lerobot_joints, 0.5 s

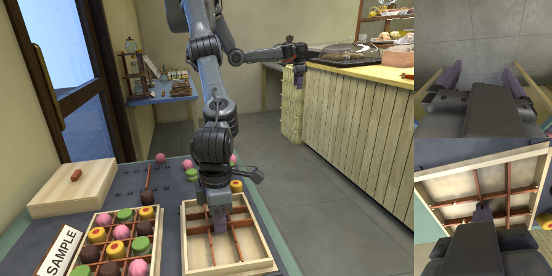R joints 17 41 76 27 21 -69 66, 165 -814 955, 0 0 -100, -25 97 0, 4. L joints 19 2 4 79 2 -98 -6, 541 286 1037, 0 0 -100, 0 -100 0, 94. Torso joints 695. Base. Camera 231 -1260 1369, -16 91 -39, 99 14 -8
{"right_j1.pos": 16.6, "right_j2.pos": 41.4, "right_j3.pos": 76.0, "right_j4.pos": 26.7, "right_j5.pos": 20.8, "right_j6.pos": -69.2, "right_j7.pos": 66.3, "right_grip.pos": 4, "left_j1.pos": 19.1, "left_j2.pos": 1.6, "left_j3.pos": 3.7, "left_j4.pos": 78.7, "left_j5.pos": 2.0, "left_j6.pos": -97.8, "left_j7.pos": -6.1, "left_grip.pos": 100, "t1.pos": 694.8, "forward.pos": 0.0, "left.pos": 0.0, "turn_left.pos": 0.0}

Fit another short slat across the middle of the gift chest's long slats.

{"right_j1.pos": 16.7, "right_j2.pos": 42.2, "right_j3.pos": 76.2, "right_j4.pos": 24.8, "right_j5.pos": 19.9, "right_j6.pos": -68.0, "right_j7.pos": 67.0, "right_grip.pos": 20, "left_j1.pos": 19.1, "left_j2.pos": 1.6, "left_j3.pos": 3.7, "left_j4.pos": 78.7, "left_j5.pos": 2.1, "left_j6.pos": -97.8, "left_j7.pos": -6.1, "left_grip.pos": 100, "t1.pos": 694.8, "forward.pos": -0.1, "left.pos": 0.0, "turn_left.pos": 0.0}
